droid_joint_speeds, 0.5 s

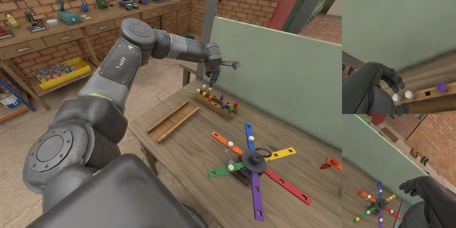R joints 118 53 -61 98 -94 112 -138, 416 -286 510, 0 0 -100, 100 0 0, 96, tips 15 -12 123, 21 106 124, 4 106 125, -13 107 122, -28 104 102. L joints 103 40 -123 69 -105 46 -121, 650 342 129, -1 1 -100, -95 -30 1, 27, tips 15 -26 124, 24 -68 125, 7 -68 125, -10 -40 66, -21 -39 60. Torso joints 320. Base. Head 45 48. Camera 59 56 589, 45 47 -76, 71 -71 -2

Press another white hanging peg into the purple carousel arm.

[0.00, 0.00, 0.00, 0.00, 0.00, 0.00, 0.00, 0.00, 0.000, 0.000, 0.000, 0.000, 0.000, 0.000, 0.000, 0.000, 0.000, 0.000, 0.000, 0.000, 0.000, 0.000, 0.000, -0.14, -0.05, 0.04, -0.22, 0.11, -0.12, -0.21, 0.73, 0.000, 0.000, 0.000, 0.000, 0.000, 0.000, 0.000, 0.000, 0.000, 0.000, 0.000, 0.000, 0.000, 0.000, 0.000, 0.000, 0.000, 0.000, 0.000, 0.00, 0.00]
